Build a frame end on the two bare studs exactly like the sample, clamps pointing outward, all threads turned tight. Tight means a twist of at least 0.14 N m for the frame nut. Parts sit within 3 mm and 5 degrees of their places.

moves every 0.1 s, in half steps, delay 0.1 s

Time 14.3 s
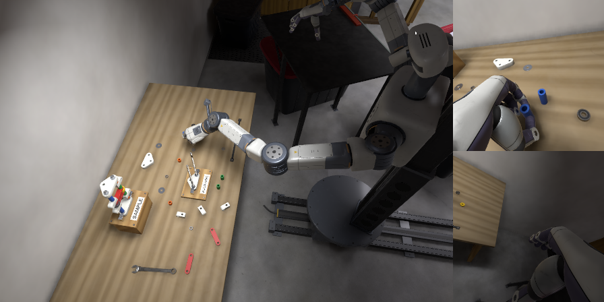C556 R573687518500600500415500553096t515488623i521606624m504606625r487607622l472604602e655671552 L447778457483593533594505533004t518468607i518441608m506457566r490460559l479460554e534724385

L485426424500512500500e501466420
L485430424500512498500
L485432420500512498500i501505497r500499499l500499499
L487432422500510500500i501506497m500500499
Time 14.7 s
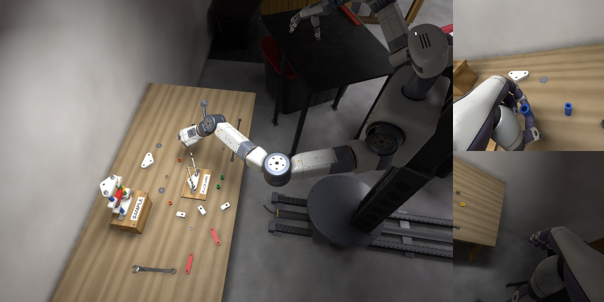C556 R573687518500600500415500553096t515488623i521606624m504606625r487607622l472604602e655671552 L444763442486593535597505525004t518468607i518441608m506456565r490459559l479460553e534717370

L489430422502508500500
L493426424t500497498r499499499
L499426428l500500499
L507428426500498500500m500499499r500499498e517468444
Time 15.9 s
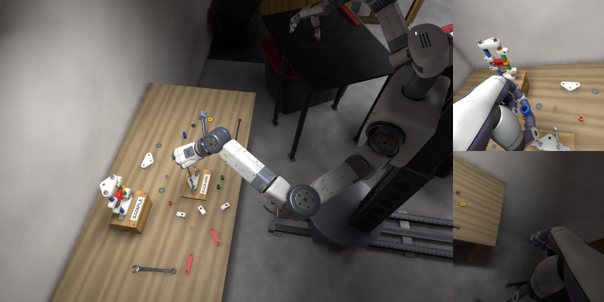C556 R573687518500600500415500553096t515488623i521606624m504606625r487607622l472604602e655671552 L451730395483593534595505532005t518468607i518441608m506455563r490458556l478459551e547707337

L508518480
L502514494
hold
hold
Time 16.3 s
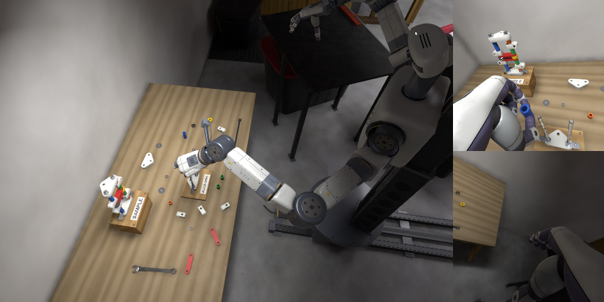C556 R573687518500600500415500553096t515488623i521606624m504606625r487607622l472604602e655671552 L453733390482592534594505535005t518468607i518441608m506455563r490458556l478459551e550708333

hold
hold
L498500504498500500500
L496502508
L494504512496500498500
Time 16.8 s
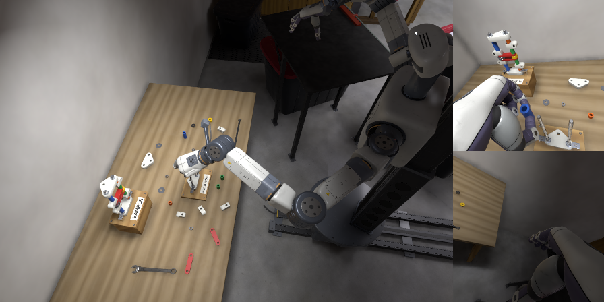C556 R573687518500600500415500553096t515488623i521606624m504606625r487607622l472604602e655671552 L452734391483593533594505535005t518468607i518441608m506455563r490458556l478459551e549708334

L494504510
L494502510
L496502508498500500500
L498504506
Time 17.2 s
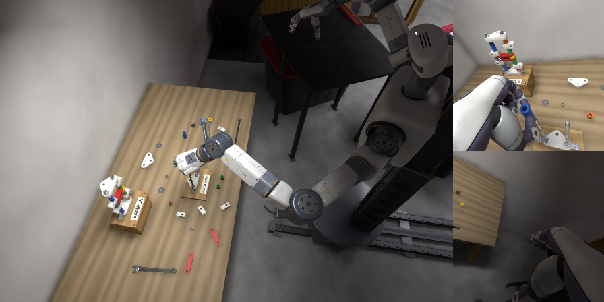C556 R573687518500600500415500553096t515488623i521606624m504606625r487607622l472604602e655671552 L451734393483594531594505535005t518468607i518441608m506455563r490458556l478459551e548708336

L498504504
L498504504
hold
L500504502
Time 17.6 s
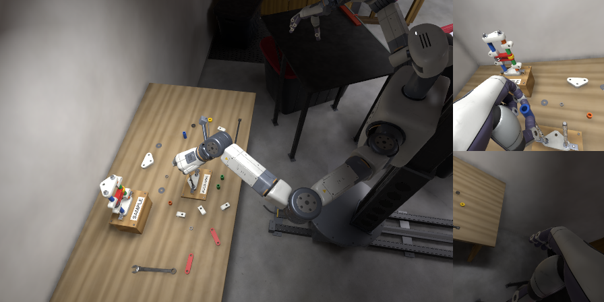C556 R573687518500600500415500553096t515488623i521606624m504606625r487607622l472604602e655671552 L451735393483594531594505535005t518468607i518441608m506455563r490458556l478459551e547708336

L500506500
L500508498
L500508498
L500508500
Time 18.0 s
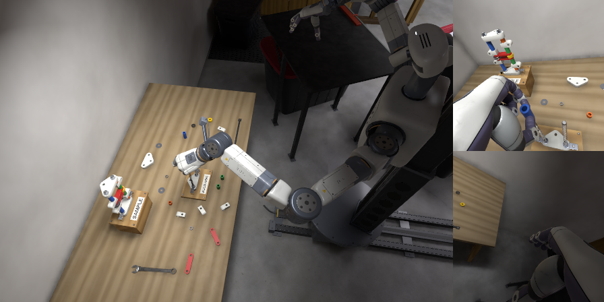C556 R573687518500600500415500553096t515488623i521606624m504606625r487607622l472604602e655671552 L451736393483594531594505535005t518468607i518441608m506455563r490458556l478459551e547709336

L500508500
hold
L500502500
hold
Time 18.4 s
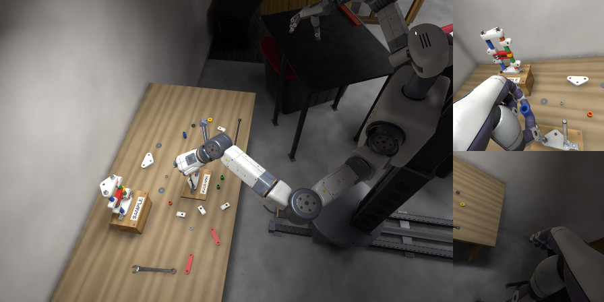C556 R573687518500600500415500553096t515488623i521606624m504606625r487607622l472604602e655671552 L451738393483594531594505535005t518468607i518441608m506455563r490458556l478459551e547709336

hold
L500514500
L500530500
L500556500
L500574500e504512494
L500596500e506516494
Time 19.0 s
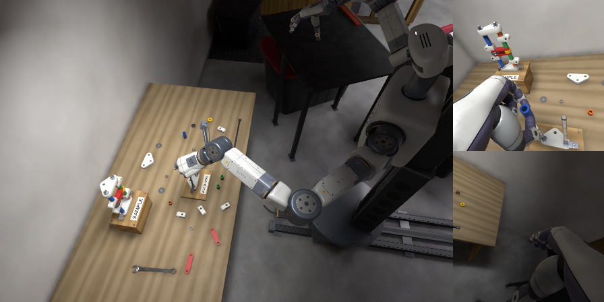C556 R573687518500600500415500553096t515488623i521606624m504606625r487607622l472604602e655671552 L451745393483594531594505535005t518468607i518441608m506455563r490458556l478459551e548711335

L500606500e500518500
L500610500
L500606500
L500588500
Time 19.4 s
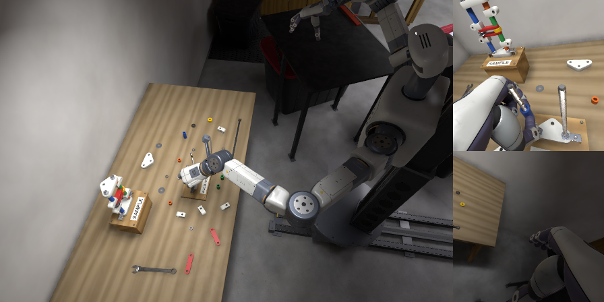C556 R573687518500600500415500553096t515488623i521606624m504606625r487607622l472604602e655671552 L451766393484594531594505534005t518468607i518441608m506455563r490458556l478459551e548716336

L500566500
L500540500
L500520500
L500506500
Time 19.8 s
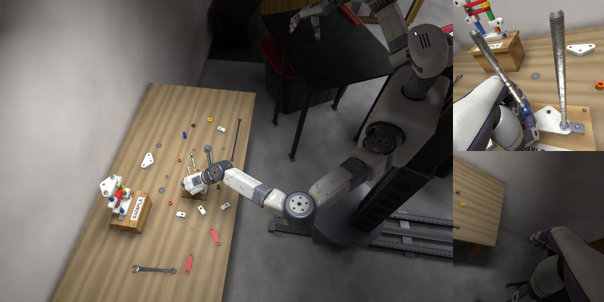C556 R573687518500600500415500553096t515488623i521606624m504606625r487607622l472604602e655671552 L451778393484594531594505535005t518468607i518441608m506455563r490458556l478459551e547719337

hold
hold
Lt500498499i501505498
Lt500499499i500502499
Lt500501500i500499500
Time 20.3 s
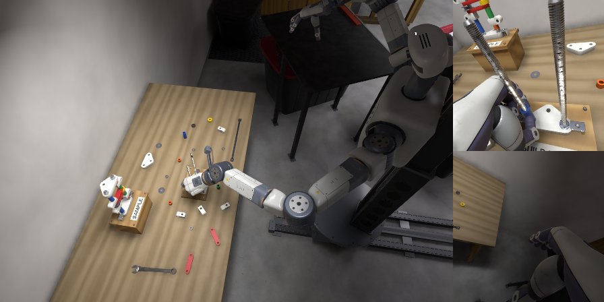C556 R573687518500600500415500553096t515488623i521606624m504606625r487607622l472604602e655671552 L451779393483594531594505535005t518468607i519441608m506455563r490458556l478459551e547719337

Lt500504501i500497500
Lt500506501i500495500
Lt499509499i499489499m500501505r500500503l500501501
Lt499505499i498492499m500500506r500501504l501502505
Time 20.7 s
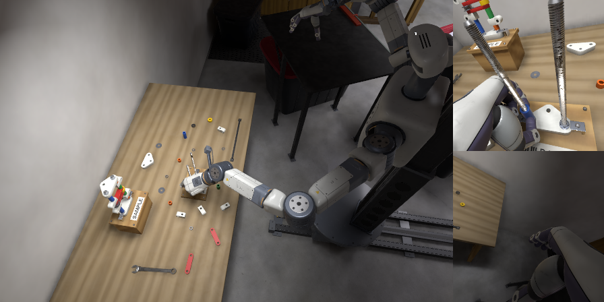C556 R573687518500600500415500553096t515488623i521606624m504606625r487607622l472604602e655671552 L451779393483594531594505535010t518471607i518438608m506455563r490458556l478459551e547719337

Lm500500506r500500505l500501504
Lm500500505r500501504
Lm500501504r500500504l500500502
Lm500501504r500500502
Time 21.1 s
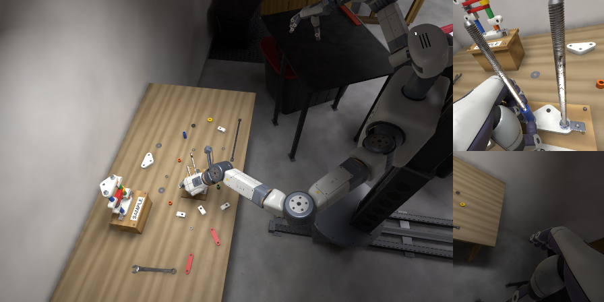C556 R573687518500600500415500553096t515488623i521606624m504606625r487607622l472604602e655671552 L451779393483594531594505535019t517476606i517430607m506455570r490458561l478460555e547719337

Lr500500502
Lr500500502l501500502
L502494496
L504484490r500501501
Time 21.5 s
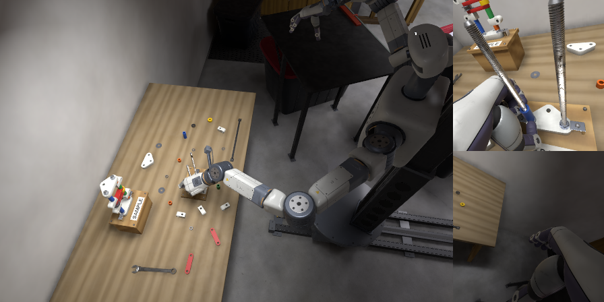C556 R573687518500600500415500553096t515488623i521606624m504606625r487607622l472604602e655671552 L451778393484594531594505535018t517476606i517430607m506456574r490459565l479461558e548719337

L510472476500498500500r500501501l500500501
L515466460500496500500l500500501
L525468440498492500500
L535476423498486500500
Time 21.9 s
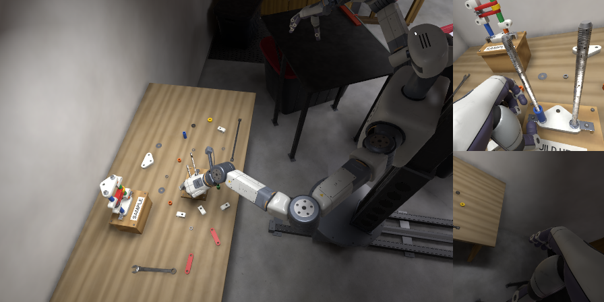C556 R573687518500600500415500553096t515488623i521606624m504606625r487607622l472604602e655671552 L454772386483594530593505537018t517476606i517430607m506456574r490460566l479461559e552716331

L541484413498480498500
L542492411498476498500
L539500419498476498500
L533510427498478498500
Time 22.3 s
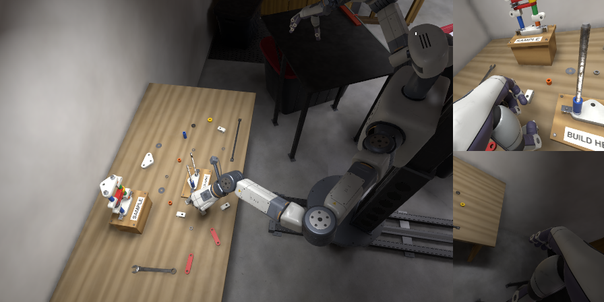C556 R573687518500600500415500553096t515488623i521606624m504606625r487607622l472604602e655671552 L462770369479594526586506551018t517476606i517430607m506456574r490460566l479461559e561713321

L521528454500486498500
L508538480500492500500
L500536496
L496522502
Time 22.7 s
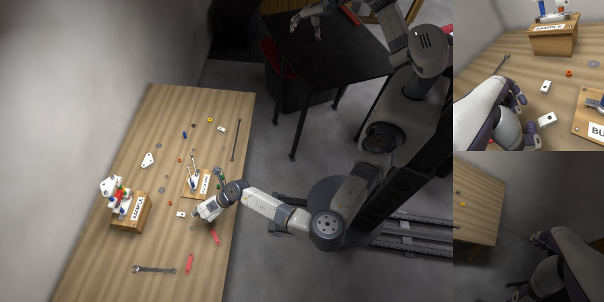C556 R573687518500600500415500553096t515488623i521606624m504606625r487607622l472604602e655671552 L465776362477594524582505557018t517476606i517430607m506456574r490460566l479461559e563713319

L498510502
hold
hold
hold
L496508506
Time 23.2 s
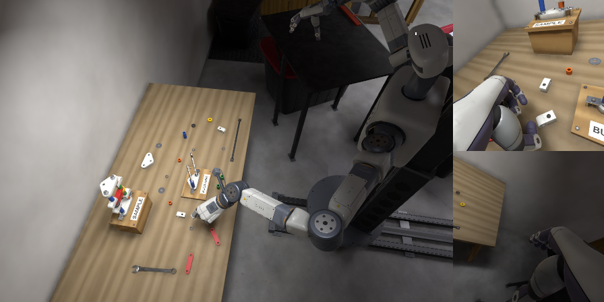C556 R573687518500600500415500553096t515488623i521606624m504606625r487607622l472604602e655671552 L464778362477594524582505557018t517476606i517430607m506456574r490460566l479461559e563713319

L492520512
L488536518
L486546518
L488548514
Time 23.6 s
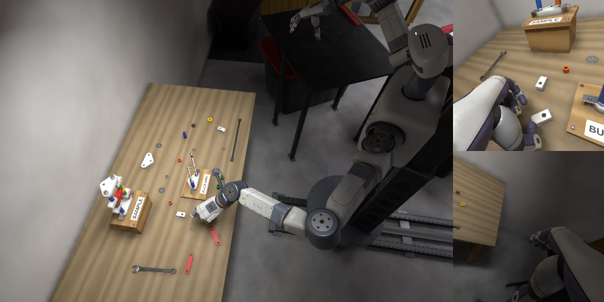C556 R573687518500600500415500553096t515488623i521606624m504606625r487607622l472604602e655671552 L463782365477594524582505557018t517476606i517430607m506456574r490460566l479461559e559716323

L492542508e482510518
L496528504e488502512
L500514502
L500506500
